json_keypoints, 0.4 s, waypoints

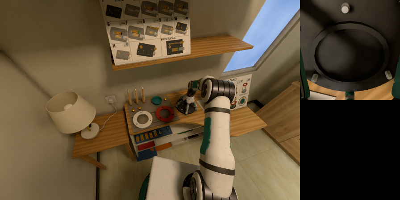R 700 0 13, 0 0 -100, 100 1 0, 158, tips 0 -97 142, 90 -29 144, 55 76 145, -55 76 145, -90 -29 144. Camera 20 203 817, 64 13 -75, 20 -98 0
{"arm": {"points": [699.9, 0.2, 133.4, 611.4, -0.9, 13.0, 789.5, 1.0, 13.9], "thumb": [0.0, -97.1, 142.4], "index": [90.0, -29.1, 143.7], "middle": [55.5, 75.8, 144.5], "ring": [-55.5, 75.8, 144.5], "little": [-90.0, -29.1, 143.7]}}

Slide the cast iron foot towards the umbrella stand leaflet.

{"arm": {"points": [699.9, 0.2, 133.4, 618.0, -0.8, 13.0, 783.0, 0.9, 13.8], "thumb": [0.0, -81.7, 148.5], "index": [67.7, -22.5, 151.4], "middle": [41.8, 57.2, 151.9], "ring": [-42.0, 57.4, 151.9], "little": [-67.7, -22.5, 151.4]}}
